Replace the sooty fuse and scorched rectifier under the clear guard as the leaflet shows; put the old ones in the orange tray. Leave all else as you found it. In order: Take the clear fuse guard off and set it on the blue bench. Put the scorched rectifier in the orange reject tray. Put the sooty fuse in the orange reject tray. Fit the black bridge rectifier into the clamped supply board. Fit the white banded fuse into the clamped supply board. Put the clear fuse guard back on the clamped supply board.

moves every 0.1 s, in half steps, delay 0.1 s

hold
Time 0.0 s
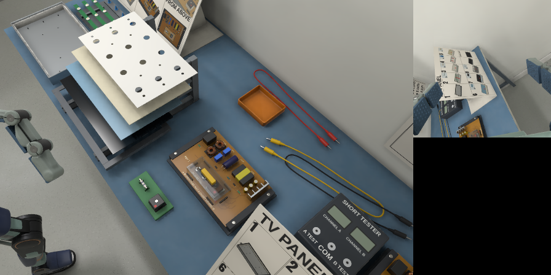C558 R443588278557550435418539458138e335509290

hold
hold
Re503500494
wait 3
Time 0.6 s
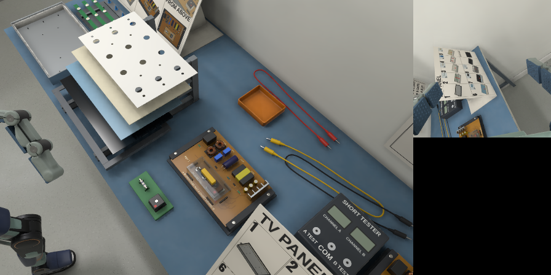C558 R443588278557550435418539458138e335509290

hold
B504499500
B515496500
B530493500
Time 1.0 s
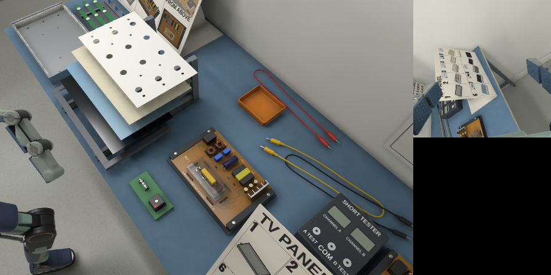C558 R445588278557550435418539458138e337509290

B541490501
B542490501
B534492500
B518496500
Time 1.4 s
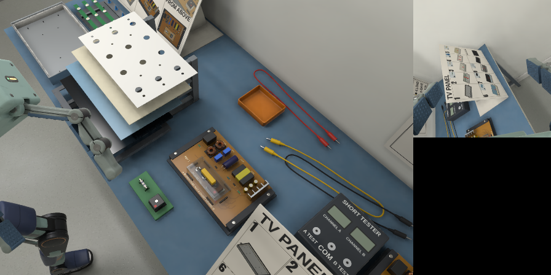C558 R464588278557550435418539458138e355509290

hold
hold
hold
hold
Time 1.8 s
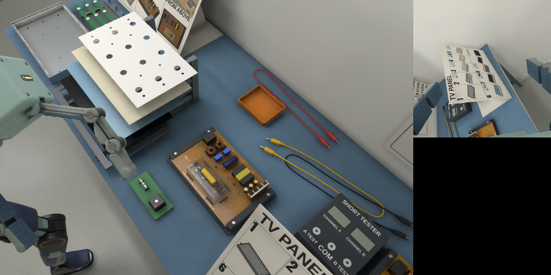C558 R464588279557550435418539458138e356509290

hold
hold
R519510505498492500500
R538520513496482503500
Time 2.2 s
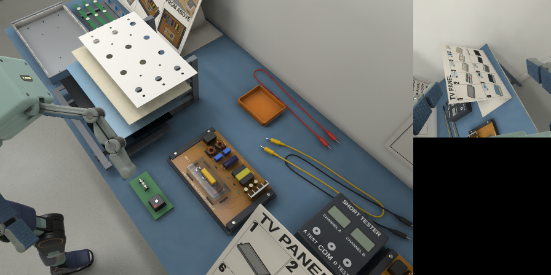C558 R465589279559550436419539456138e357509291

R553528519493472505500
R560530522492466503500
R556530525492464503500
R548530524493464505500
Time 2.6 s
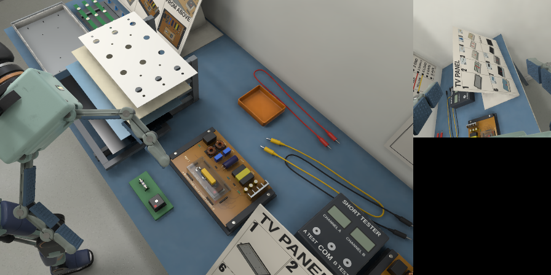C558 R478595283570549448430533437138e363509294

R541528523493464505500
R538528525492464503500
R536530529492464503500
R537534531493462505500
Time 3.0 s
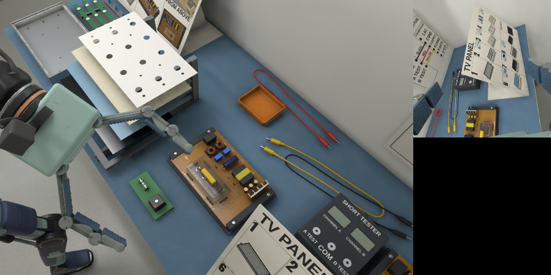C558 R486602289580548465448526419138e367509296

R535536534493462505500
R529538534493464505500
R523538535492464503500
R519538534494466503500
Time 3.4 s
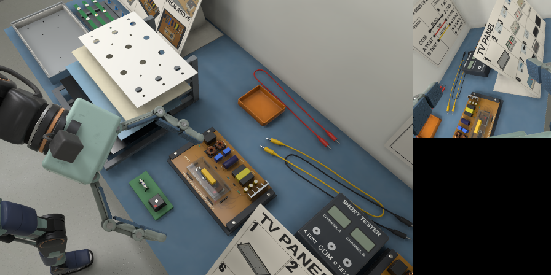C558 R493610296585550484471519406138e374511298

R514530526496474503500
R509520519496482503500
R504516516496484503500
R504518514496486503500e517504479
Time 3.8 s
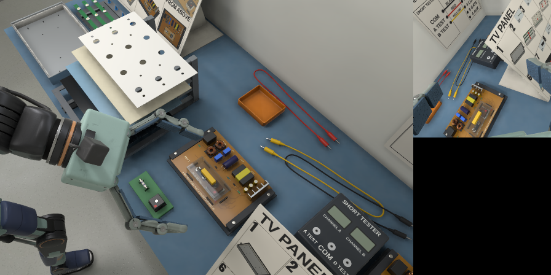C558 R495615301586552496487515402138e379512298

R504516514498488502500e519504461
R504516512498488502500e520504453
R502518512496486503500e523506446
R502514512498486500500e520508439
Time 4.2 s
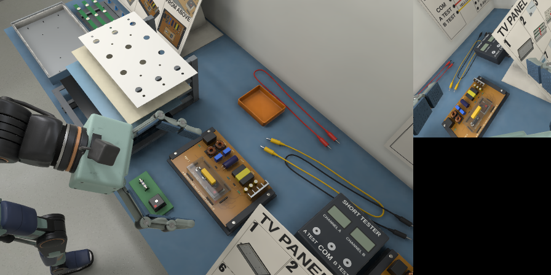C558 R496619303585553503495512401138e384513288

R504510512498488500500e516510439
R502512514498488502500e517512445
R502514516498486502500e520516443
R499526520496478503500e529530413
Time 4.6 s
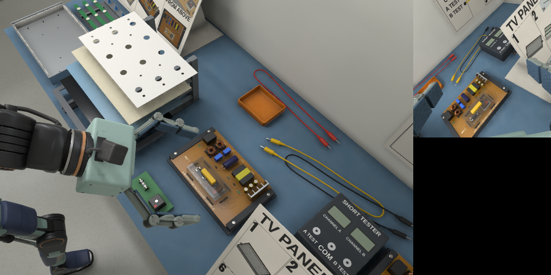C558 R497622306583554509504510401138e388516276

R498536527494468503500e539548384
R498538527494464503500e536560378
R493536525494464503500e527564389
R487538524492464503500e521566404
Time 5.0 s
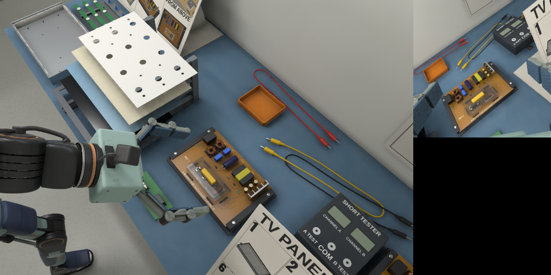C558 R496630312577558526528505404138e395527253

R485542522492464503500e519564419
R481548523493464505500e519562433
R477550523493464505500e519556447
R476546519494470503500e517546461
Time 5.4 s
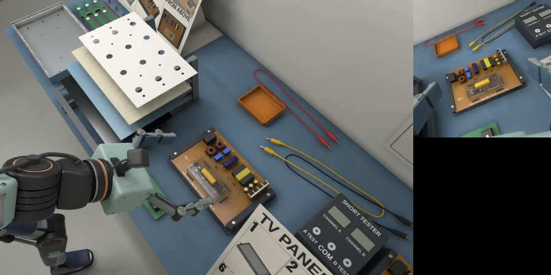C558 R492640316566562541552501415138e399540239

R480540515496476503500e515536474
R487524508498486502500e508520487
Re504504497
hold
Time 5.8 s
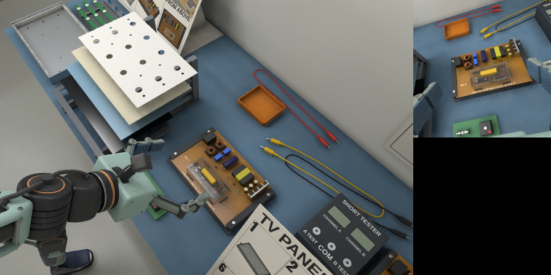C558 R489646318560564548562500421138e401545235

hold
R515516508498500500460e520518499
R528534516498502500460e542542498
R542554527500502502460e560568496
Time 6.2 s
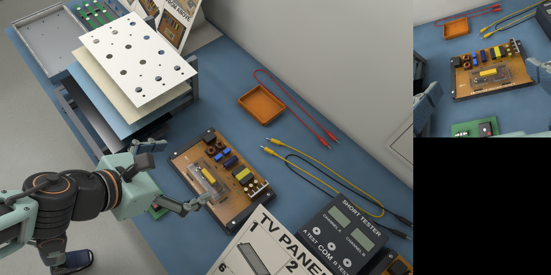C558 R492649320560564547562500421125e406549235

R548564530500502500460e566586495
R539562523500500500460e554584493
R524552513500500500462e535572489
R511542505e520562487
